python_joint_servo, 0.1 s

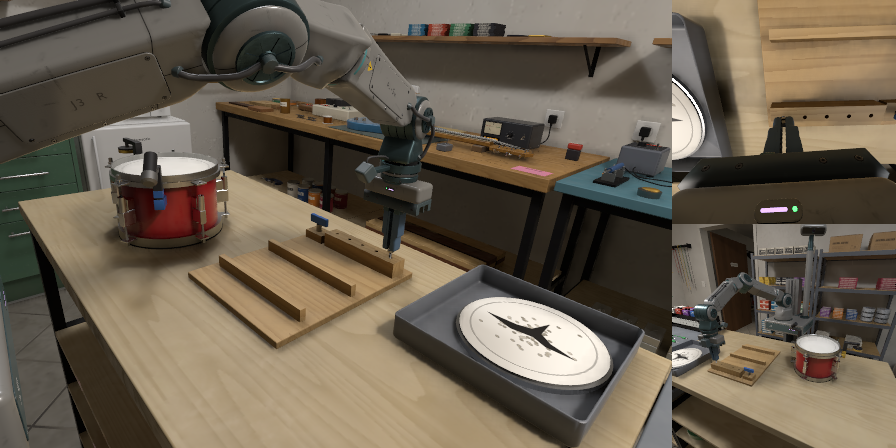R joints 22 65 42 61 -41 67 9, 727 -33 72, 0 0 -100, -15 99 0, 5. Torso joints 571. Base. Camera 198 -491 381, 60 70 -37, 77 -63 6
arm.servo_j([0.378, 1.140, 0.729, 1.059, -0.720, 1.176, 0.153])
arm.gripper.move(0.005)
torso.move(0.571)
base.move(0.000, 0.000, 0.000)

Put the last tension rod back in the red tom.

arm.servo_j([0.379, 1.124, 0.732, 1.057, -0.711, 1.191, 0.149])
arm.gripper.move(0.000)
